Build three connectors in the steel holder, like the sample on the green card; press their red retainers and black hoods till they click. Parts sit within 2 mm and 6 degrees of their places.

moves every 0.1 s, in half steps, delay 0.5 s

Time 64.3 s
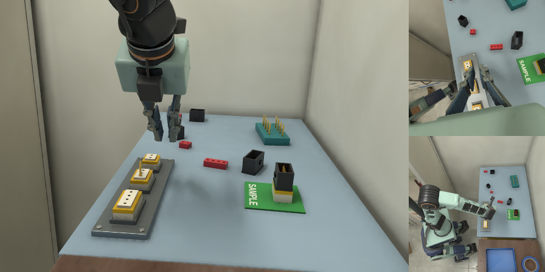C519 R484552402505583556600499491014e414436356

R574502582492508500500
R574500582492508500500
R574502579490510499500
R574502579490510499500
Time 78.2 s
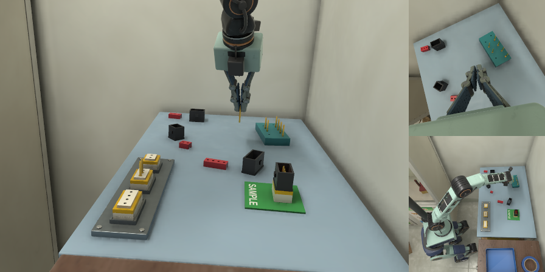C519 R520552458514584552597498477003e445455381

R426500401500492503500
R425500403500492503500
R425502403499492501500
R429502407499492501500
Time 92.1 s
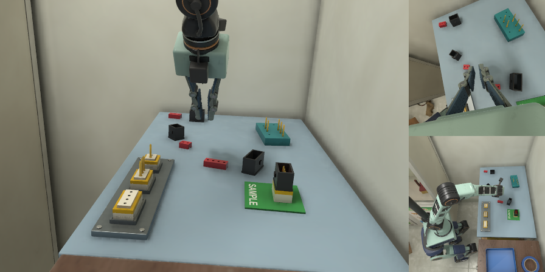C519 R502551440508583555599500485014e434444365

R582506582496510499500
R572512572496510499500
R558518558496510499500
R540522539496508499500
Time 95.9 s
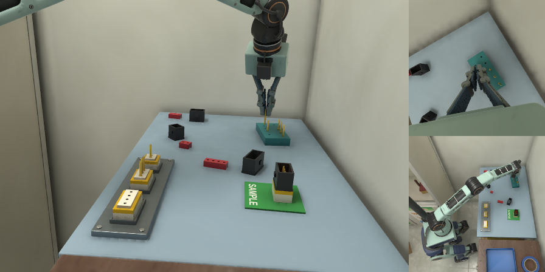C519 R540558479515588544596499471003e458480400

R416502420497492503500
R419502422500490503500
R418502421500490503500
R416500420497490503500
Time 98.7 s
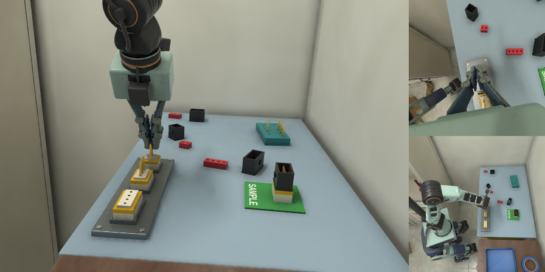C519 R474562415503589546600499496003e415436362

hold
hold
hold
hold
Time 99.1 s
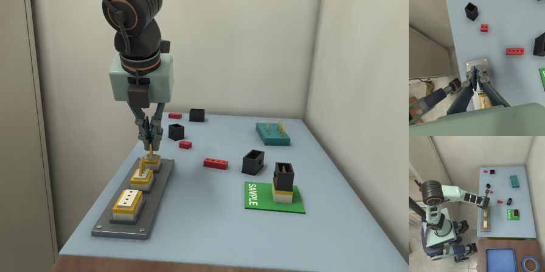C519 R474562415503589546600499496003e416436362

hold
hold
R500474500
R507448504500502500500
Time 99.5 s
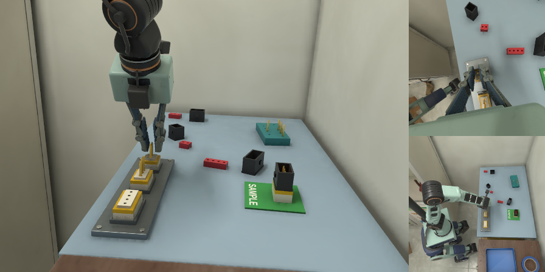C519 R474563415503589546600499496014e416436361

R534446525500504500500
R564462552503506500500
R582482568503508500500
R586492572503508500500
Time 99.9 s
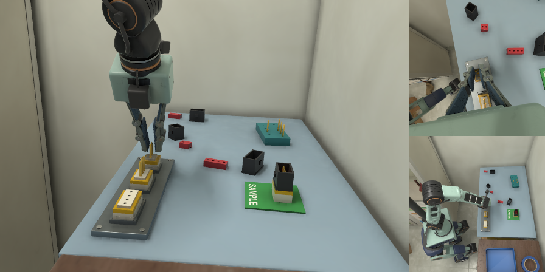C519 R474562415503589546600499496014e416436361

R591498573503508500500
R595500575504510499500
R592500575504510499500
R592498575504508496500
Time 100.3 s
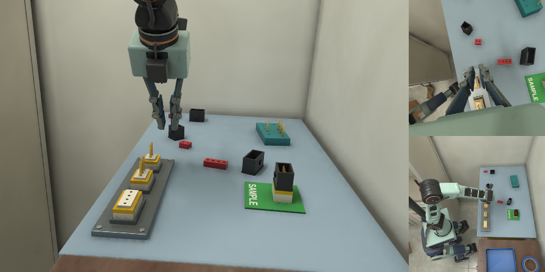C519 R484552423505588547600499492014e414436363

R594500576504510496500
R592500575504510499500
R594500573503510497500
R592502575504508496500
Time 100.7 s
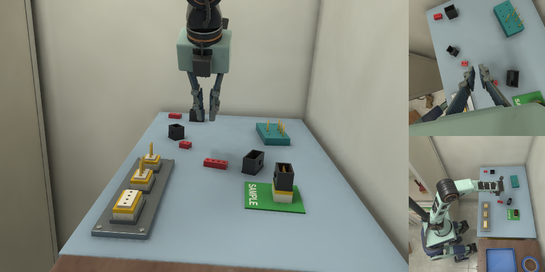C519 R503551438507588548599500486014e431443368

R589502575506508497500
R589506572504510499500
R581512566503510497500
R567518555504510496500
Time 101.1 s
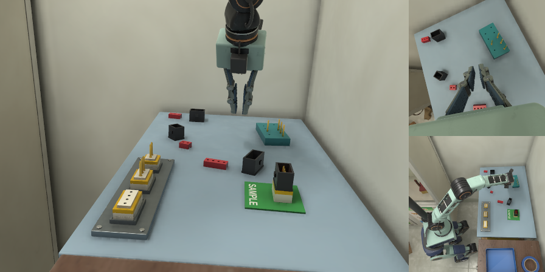C519 R523551455510587549598500480014e445454378

R543522534506508497500
R525524517503506497500
R513516507503504497500
hold
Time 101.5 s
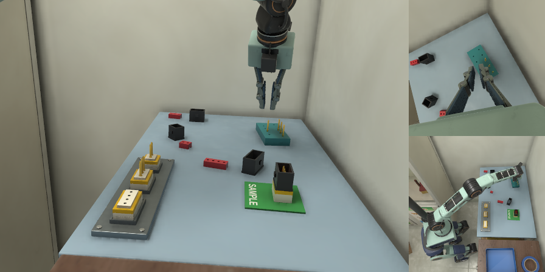C519 R542552470513586550597500474014e457472390

hold
hold
R501516501
R501530501
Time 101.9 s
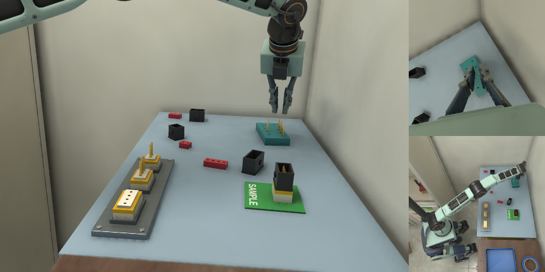C519 R550557477517585550595500469014e463487398

R500536500
R500528500
R500522500
R500518500
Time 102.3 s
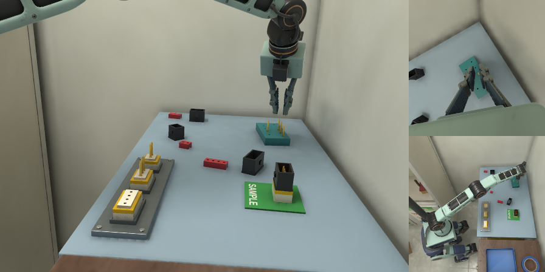C519 R550557477518584551595499469014e463487397

hold
hold
R500500500500500500486
hold
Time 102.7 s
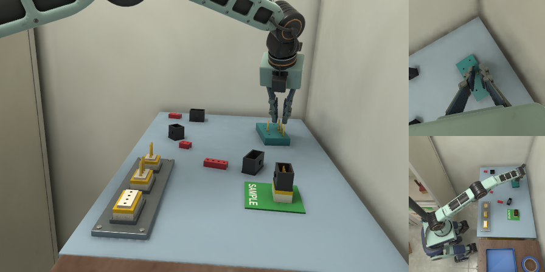C519 R551564477517584551595499469014e463489397

hold
hold
hold
hold
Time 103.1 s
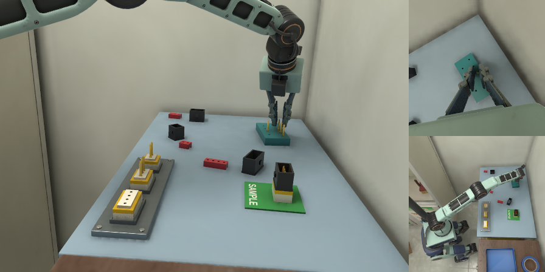C519 R551565477518584551595499469014e464490397

hold
hold
hold
hold
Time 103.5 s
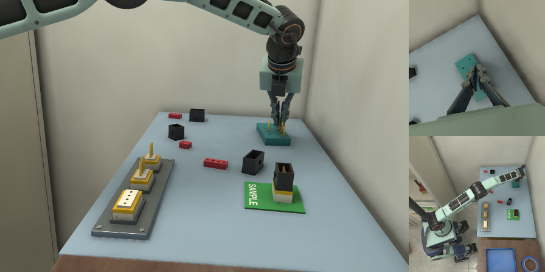C519 R551565477517584551595499469003e464490397

hold
R499480499
R494458494500498500500
R479446470500496500500
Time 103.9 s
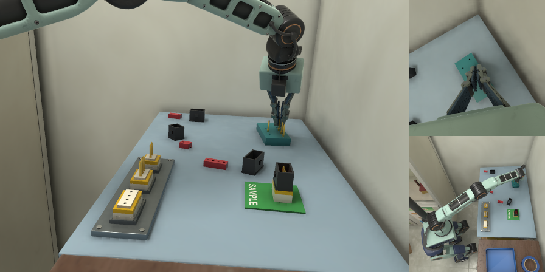C519 R551565477518584551595499469003e464490397

R462452445499494501500e469414460
R445466422499494501500
R435482410499494501500
R430494403500494503500
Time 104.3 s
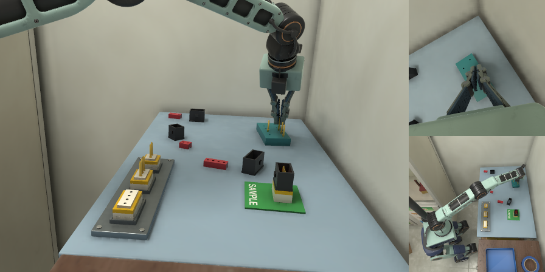C519 R550563477517584551595499469003e464489397

R429498401500492503500
R430500403499492501500
R430500405499492501500
R429500404
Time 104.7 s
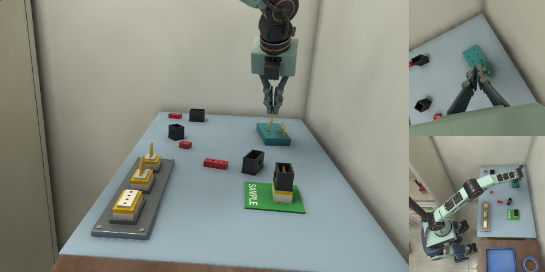C519 R541554464516584552596498472003e457472389

R430500403500494503500
R432502404500492503500
R432502404500492503500
R432500404500492503500
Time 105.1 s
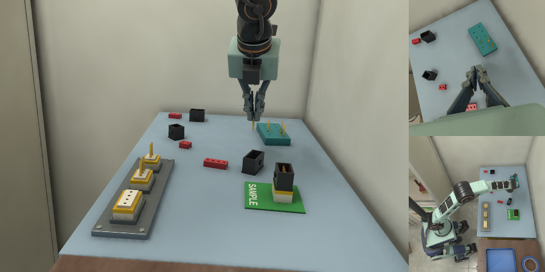C519 R526553443514584552597498477003e448456373

R432500404499492501500
R430500403499492501500
R432500404500494503500
R432500404500494503500
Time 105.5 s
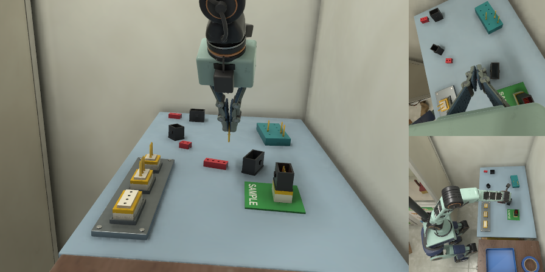C519 R511554422512584553598498481003e436446360

R432500404500492503500
R433500403499492501500
R435502404499492501500
R442504417499494501500
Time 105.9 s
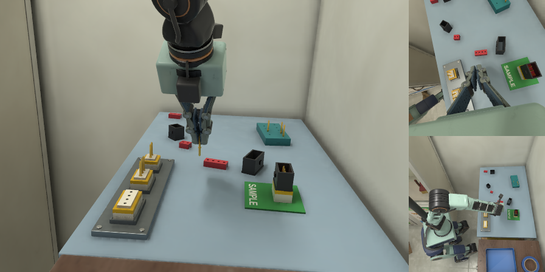C519 R496554400510584553599498485003e424440353

R455506432500494503500
R467512451500494503500
R480514469499494501500
R490510484
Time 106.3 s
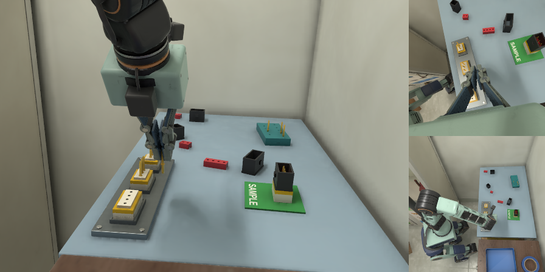C519 R481554379507584553599498490003e413436350

hold
hold
hold
R500506500
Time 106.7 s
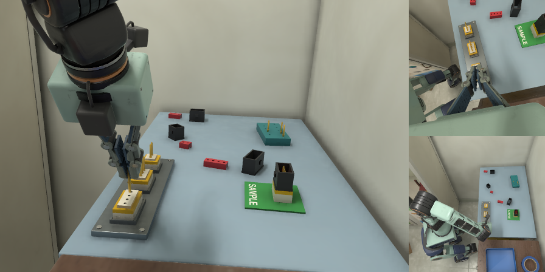C519 R472556366504584554600499494003e409435348

R500512500
R501514499
R500512500
R500512500
R500516500
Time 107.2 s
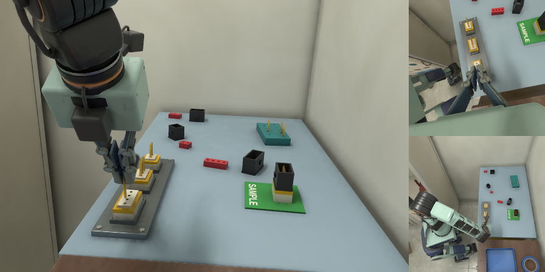C519 R471557365504585553600499495003e409435347

R500516500
R500514500
R500508500
R500504500
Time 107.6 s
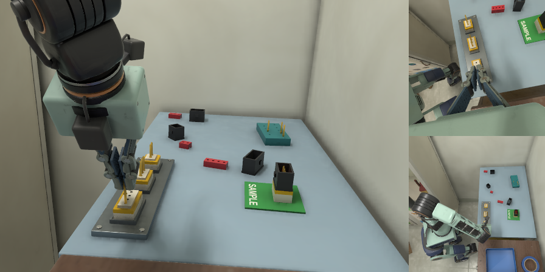C519 R471559365504585553600499495003e411436346

hold
hold
R500502500500500500510
R500502500500500500508
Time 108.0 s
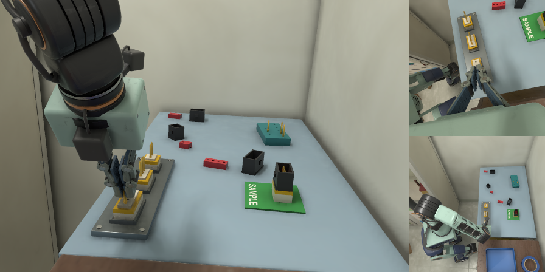C519 R471563365504585553600499495003e413437344

hold
hold
hold
hold
hold
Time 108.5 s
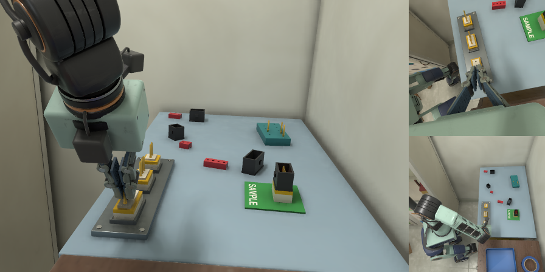C519 R471563365504585553600499495004e413437344

hold
R500472500
R506446506500502500500
R524446535497506500500
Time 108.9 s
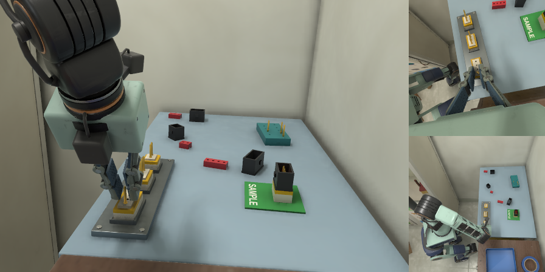C519 R471563365504585553600499495014e414437344

R545462571494510503500
R562480593494512503500
R567492600494514503500
R570498603494514503500
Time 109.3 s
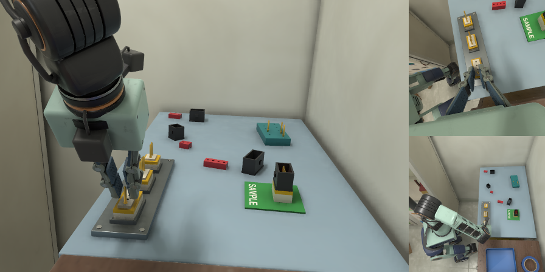C519 R471561365504585553600499495014e412437345

R571498607496514501500
R571500604494514500500
R571502604494514500500
R570502603494514500500
